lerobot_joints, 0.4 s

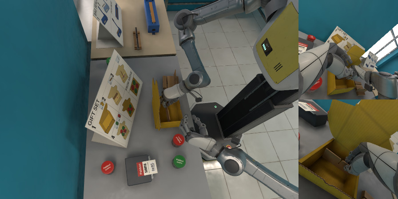R joints 52 27 -93 112 7 -86 103, 520 19 874, 9 0 -100, 99 7 9, 0, tips 17 43 134, 26 58 135, 7 57 135, -11 46 60. L joints -1 64 -41 125 1 3 123, 465 171 1040, 0 -97 -26, -100 0 0, 16, tips 16 -34 134, 26 -66 135, 6 -67 135, -11 -44 71. Torso joints 834. Base. Camera 708 416 1734, -10 -45 -89, -99 12 5
{"right_j1.pos": 52.0, "right_j2.pos": 27.4, "right_j3.pos": -93.0, "right_j4.pos": 112.2, "right_j5.pos": 6.6, "right_j6.pos": -86.4, "right_j7.pos": 103.1, "right_grip.pos": 0, "right_thumb_x.pos": 17.3, "right_thumb_y.pos": 42.8, "right_thumb_z.pos": 133.7, "right_index_x.pos": 25.8, "right_index_y.pos": 58.0, "right_index_z.pos": 135.0, "right_middle_x.pos": 6.8, "right_middle_y.pos": 56.8, "right_middle_z.pos": 134.7, "right_ring_x.pos": -10.8, "right_ring_y.pos": 46.4, "right_ring_z.pos": 60.3, "left_j1.pos": -0.6, "left_j2.pos": 64.2, "left_j3.pos": -40.6, "left_j4.pos": 124.6, "left_j5.pos": 1.2, "left_j6.pos": 3.1, "left_j7.pos": 123.3, "left_grip.pos": 16, "left_thumb_x.pos": 15.8, "left_thumb_y.pos": -34.1, "left_thumb_z.pos": 134.3, "left_index_x.pos": 25.9, "left_index_y.pos": -66.5, "left_index_z.pos": 135.1, "left_middle_x.pos": 6.3, "left_middle_y.pos": -66.8, "left_middle_z.pos": 135.0, "left_ring_x.pos": -10.9, "left_ring_y.pos": -43.6, "left_ring_z.pos": 71.1, "t1.pos": 833.6, "forward.pos": 0.0, "left.pos": 0.0, "turn_left.pos": 0.0}

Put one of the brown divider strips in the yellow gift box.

{"right_j1.pos": 51.0, "right_j2.pos": 26.7, "right_j3.pos": -94.6, "right_j4.pos": 109.2, "right_j5.pos": 4.9, "right_j6.pos": -84.0, "right_j7.pos": 104.3, "right_grip.pos": 0, "right_thumb_x.pos": 18.3, "right_thumb_y.pos": 53.4, "right_thumb_z.pos": 130.2, "right_index_x.pos": 24.7, "right_index_y.pos": 53.2, "right_index_z.pos": 132.7, "right_middle_x.pos": 6.5, "right_middle_y.pos": 52.0, "right_middle_z.pos": 132.3, "right_ring_x.pos": -10.8, "right_ring_y.pos": 45.9, "right_ring_z.pos": 60.4, "left_j1.pos": -0.6, "left_j2.pos": 64.3, "left_j3.pos": -40.6, "left_j4.pos": 124.6, "left_j5.pos": 1.2, "left_j6.pos": 3.0, "left_j7.pos": 123.3, "left_grip.pos": 16, "left_thumb_x.pos": 15.9, "left_thumb_y.pos": -34.0, "left_thumb_z.pos": 134.0, "left_index_x.pos": 25.9, "left_index_y.pos": -66.4, "left_index_z.pos": 135.1, "left_middle_x.pos": 6.3, "left_middle_y.pos": -67.0, "left_middle_z.pos": 135.1, "left_ring_x.pos": -10.2, "left_ring_y.pos": -43.6, "left_ring_z.pos": 70.8, "t1.pos": 833.0, "forward.pos": 0.0, "left.pos": -0.1, "turn_left.pos": 0.0}
